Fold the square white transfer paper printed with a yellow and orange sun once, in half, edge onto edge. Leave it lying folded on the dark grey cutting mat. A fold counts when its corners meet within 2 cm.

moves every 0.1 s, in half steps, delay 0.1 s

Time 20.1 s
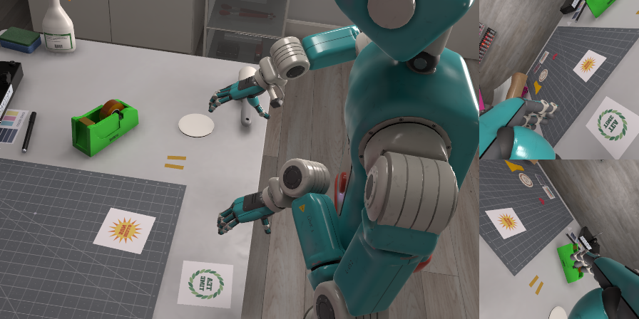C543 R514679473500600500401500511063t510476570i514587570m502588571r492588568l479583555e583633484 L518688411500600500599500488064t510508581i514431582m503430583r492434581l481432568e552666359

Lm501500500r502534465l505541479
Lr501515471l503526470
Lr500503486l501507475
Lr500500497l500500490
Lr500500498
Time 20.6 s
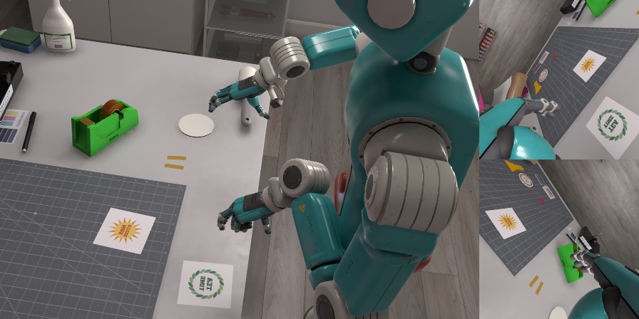C543 R514679473500600500401500511063t510476570i514587570m502588571r492588568l479583555e583633484 L518688411500600500599500488064t510508581i516431582m504430583r493474547l486475542e552666359

R495498493 L495490495506500499500l500500499
R484494487r500499501 L483478491516500499500
R477492483 L474470489522502500500r500500499
R473492483502502500500 L472468489524502500500r500500499l500500499
R471494480 L472466489525500498500r500500499
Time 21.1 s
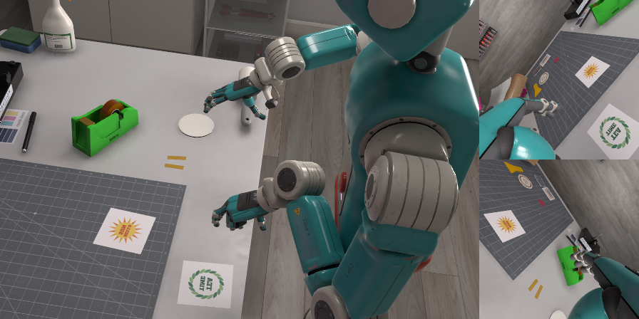C543 R510678471500600500401500512063t510476570i514587570m502588571r492587569l479583555e578633485 L514684410501599512599501488064t510508581i516431582m504430583r493474545l486474541e550666355

R471492480500502500500t500500501i500499501m500499501l501500500 L470466488527500497500r500500499
R471492480l501500500 L468464488527502497500
R469492478 L468462488529502499500
R466492477500502502500 L466460488531500500500
R464490477 L464458487533500498500
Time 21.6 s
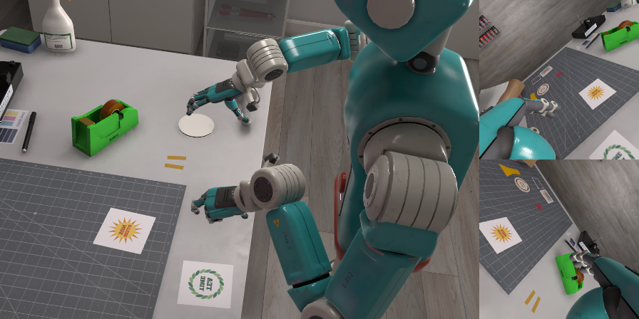C543 R502677466500600500401500513063t510476571i514586571m502587572r492587569l480583555e569639483 L505674408503593536599502487064t510508581i516431582m504430583r493474544l485475540e546664350

R462490475500502500500 L460456486535502498500
R460490474i500499500r500499501 L458454486535502498500
R460490474500502500500t500501500 L458452486537502497500
R460488474i500499501l500499501 L458452486537502497500
R458488472500502500500t500503501i500499501m500499500 L458452484537500499500
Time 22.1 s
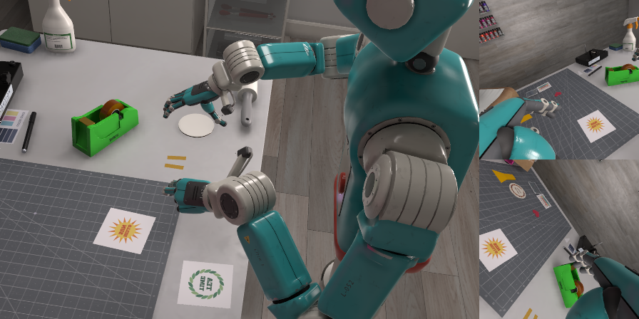C543 R491674460500600500401500515063t510476571i514585571m502587572r492586570l480582555e557646478 L494662405506577564599503486064t510508581i516431582m504430583r493474544l485475540e541662345

R458490472t500508505i500496503m500496501 L458452486539500499500
R460490472500502500500t500500501i500500501m500499500 L458454486539502497500
R460488474i500501500m500500501r500499500 L458456486537502497500
R460488474500502502500m500501500 L459456488535502498500
R462490477r500499501 L461456489535502498500
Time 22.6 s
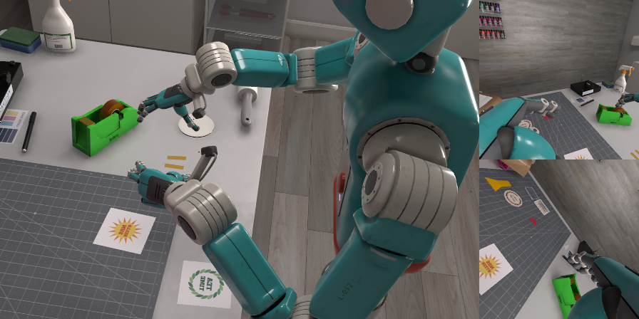C543 R479672453501600500401501517063t510478573i514585573m502585573r492586570l480580558e544649470 L482649403508551586599506487064t510508581i516431582m504430583r493474544l485475540e535659344

R466492477500502500500 L463458489533500498500
R468492478i500499500m500500501l500501499 L465460490531500498500
R467490480500502500500 L469464492531502498500
R469492480 L469466492529502499500
R473492483 L471466493527500499500
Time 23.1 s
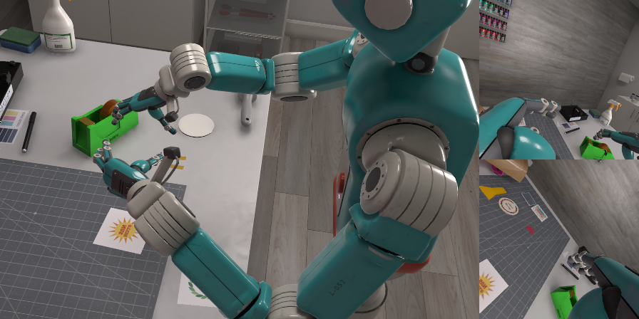C543 R469670448501600500402501518063t510477572i514584573m502585574r492585571l480581557e534648463 L471638400511523597599507487064t510508581i516431582m504430583r493474544l485475540e529657347

R475492483500502502500t500501500m500499500 L473468493525500498500
R475492483l500500501 L475470493525500498500
R477492483 L477470494523500498500
R484494489 L485478495516502499500
L494490499
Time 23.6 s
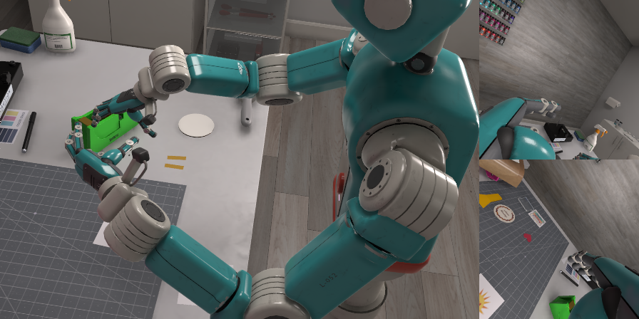C543 R461668443500600500402500519063t510478572i514584573m502584574r492585571l480581557e528645458 L464630399511502599599508489064t510508581i516431582m504430583r493474544l485475540e525655351

L502496500502500500500
hold
hold
R502498498
hold
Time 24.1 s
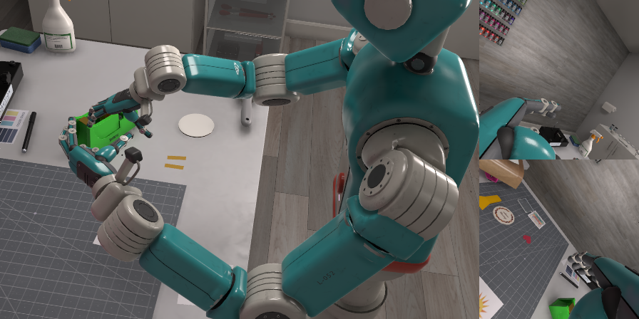C543 R461668443500600500402500519063t510478572i514584573m502584574r492585571l480581557e528645458 L463629399512500599599509489064t510508581i516431582m504430583r493474544l485475540e524655351

L504498499
hold
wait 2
R502502500 L504502501
R502510500e495508495 L504510501e496506497
R504520501e495522493 L504518499e495518495
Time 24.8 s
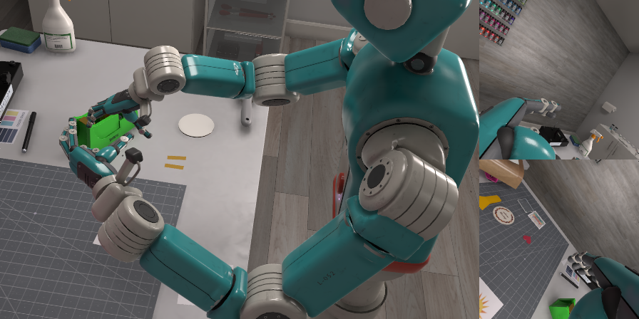C543 R461669443500600500402500519063t510478572i514584573m502584574r492585571l480581557e528646458 L463630399512500599599509488064t510508581i516431582m504430583r493474544l485475540e525656351

R504528499e495534493 L502528498e494528497
R504536499e496542491 L502536500e494536501
R502546498e496546491 L502546500e498542502
R502550500e498548491 L504550499e498544502
R504548501e497546493 L504548499e498544502
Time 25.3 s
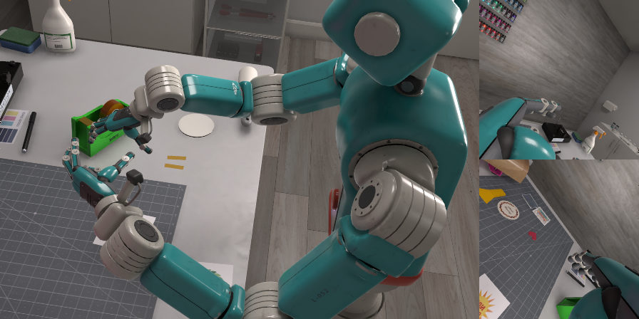C543 R461680443500600500402500519063t510478572i514584573m502584574r492585571l480581557e528658457 L463641399511500599599509489064t510508581i516431582m504430583r493474544l485475540e525666350

R504542499e495544495 L504542501e496542501
R504540499e495542495 L502540500e494540501
R502540500e495542495 L502540500e494540499
R502540500e494542497 L502538498e494540499
R504540501e494542497 L504540499e496542501
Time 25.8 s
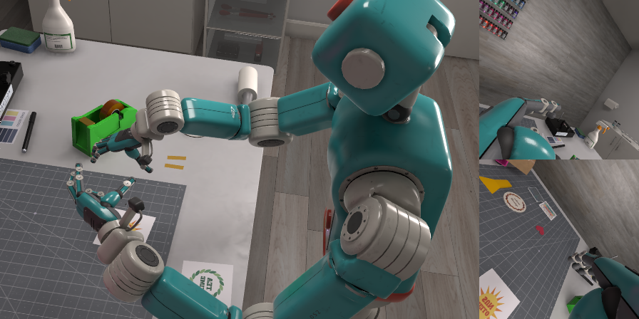C543 R461692443500600500402500519063t510478572i514584573m502584574r492585571l480581557e528670456 L463653399512500599599509489064t510508581i516431582m504430583r493474544l485475540e525677349

R504538501e495542495 L504540501e496540501
R504538499e493540495 L504538501e494540501
R502540498500500498500e493542495 L502538500e494540501
R502540500e492542497 L502538498e494542499
R502540500e494544497 L502540498e494542499
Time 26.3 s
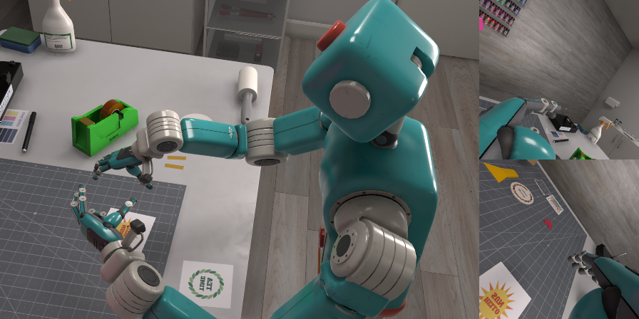C543 R461703443501600500402501519063t510478572i514584573m502584574r492585571l480581557e528682456 L463663399512500599599509489064t510508581i516431582m504430583r493474544l485475540e524689349

R504542501e496546497 L504542501e496542499
R504542499e496546497 L504542501e496542501
R502540498e496544497 L504540501e496542501
R502538500e494544497 L502540500e494540499
R502540500e496544497 L502540500e494542499
